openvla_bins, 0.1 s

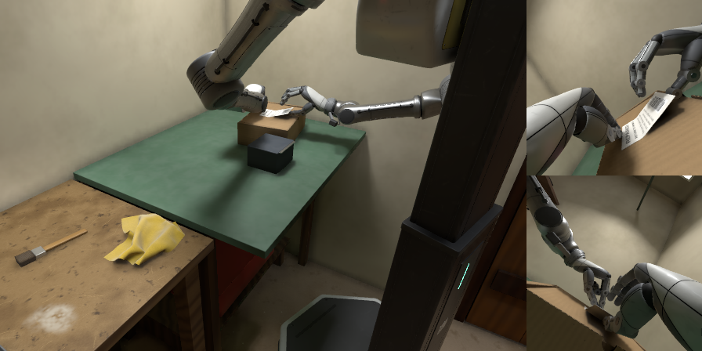R 85 -256 1306, -82 26 51, -45 -85 -29, 27, tips 14 25 134, 25 68 135, 6 68 135, -11 69 131. L -6 -257 1342, 19 40 90, -29 90 -33, 0, tips 18 -47 134, 18 -56 136, 7 -48 71, -11 -45 63. Base. Camera 1350, 3 -87 -50

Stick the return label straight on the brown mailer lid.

131 128 126 128 128 128 60 128 129 128 128 128 128 128 128 128 128 128 128 128 128 128 128 128 128 0 128 130 130 127 125 130 128 128 128 128 128 128 128 128 128
